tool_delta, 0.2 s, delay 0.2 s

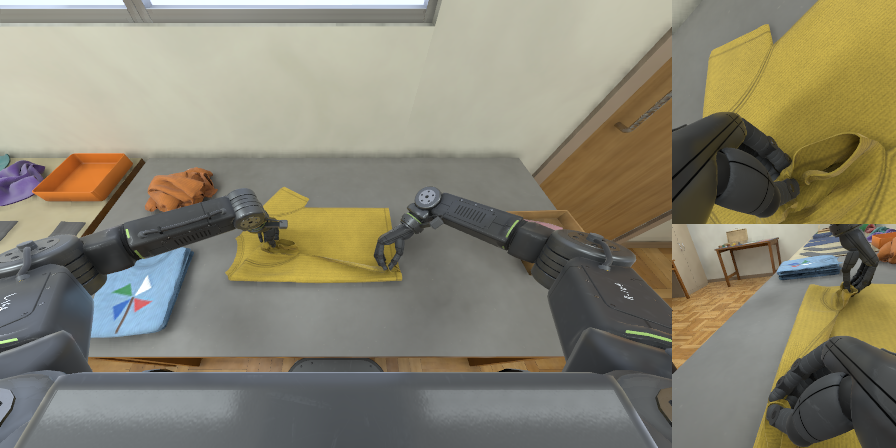R 141 557 257, -7 66 -75, -99 2 10, 0, tips 14 36 102, 18 49 105, 3 49 104, -11 46 102, -23 47 92. L -184 575 335, 0 94 -35, 0 -35 -94, 0, tips 13 -38 103, 18 -49 105, 3 -47 104, -10 -43 102, -23 -45 92. Base. Head 0 54. Camera 1384, 0 82 58, 100 0 0

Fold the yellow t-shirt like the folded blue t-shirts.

R486500500500502500499t501506497i500494498m500498499r500500500 L500493502498500500500t501491497i500508497m500502499r500500500l500500500 B500500500
